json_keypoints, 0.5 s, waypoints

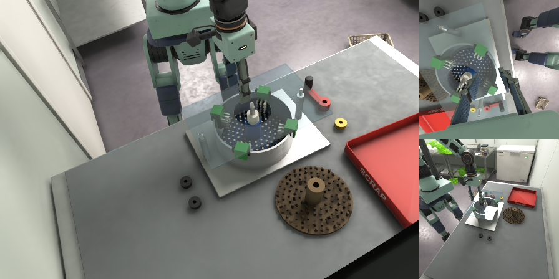R 433 125 996, 0 1 -100, -95 -31 0, 54. Base. Camera 1020 76 1578, -60 -5 -80, 11 98 -14
{"arm": {"points": [433.9, 124.6, 1116.3, 468.6, 136.7, 996.2, 398.0, 114.0, 996.4]}, "base": [0.0, 0.0, 0.000]}

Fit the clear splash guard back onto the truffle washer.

{"arm": {"points": [433.2, 125.3, 1112.2, 463.2, 135.1, 992.1, 402.5, 115.5, 992.3]}, "base": [-0.3, -1.0, 0.000]}
